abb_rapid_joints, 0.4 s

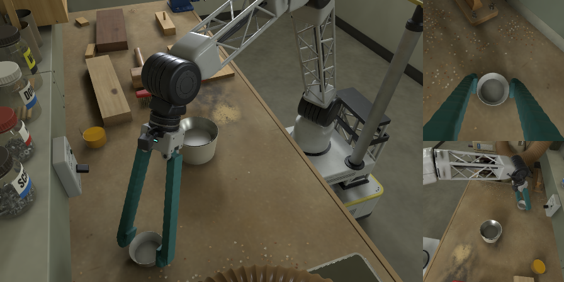R joints -29 25 78 8 53 162, 935 529 46, 32 30 -90, 69 -73 0, 85. Torso joints 146. Camera 911 955 775, -24 -68 -69, -94 33 0
MoveAbsJ [-28.5,24.6,77.9,8.2,52.7,161.7], vmax, fine, tool0;
g_MoveTo 84.7;
Set_torso [146.2];

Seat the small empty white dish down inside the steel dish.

MoveAbsJ [-28.5,24.4,74.8,7.9,56.0,162.3], vmax, fine, tool0;
g_MoveTo 78.9;
